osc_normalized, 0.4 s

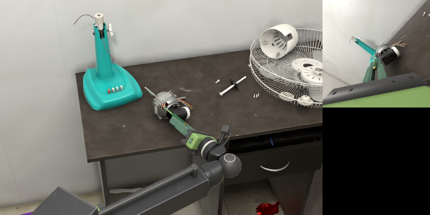R -50 -805 69, 94 -33 -5, -28 -71 -64, 11. Camera -718 263 1314, 41 -60 -68, -83 -55 -1

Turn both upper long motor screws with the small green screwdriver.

[0.007, 0.018, 0.016, 0.572, -0.209, -0.029, 1.00]
